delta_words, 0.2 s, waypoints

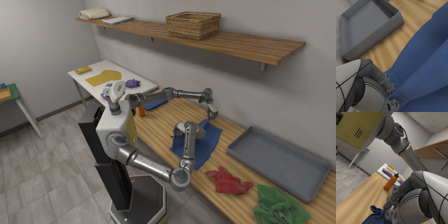R -21 936 1015, -31 88 36, -57 -47 67, 0, tips 18 48 133, 26 61 136, 6 60 136, -11 53 132. L 276 1032 1302, -18 96 21, -65 -28 70, 2, tips 18 -44 133, 23 -62 135, 7 -62 135, -11 -57 131. Base. Camera 1131, -5 58 81, 100 9 0

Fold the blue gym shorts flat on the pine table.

R right 14 down 16 near 15 tipaway 1 tipleft 1t503528486i495481492m499490495r500501500 L right 5 down 8 near 7 tipaway 1 close 2t503473487i498517493m500508497r500500500 B500500500
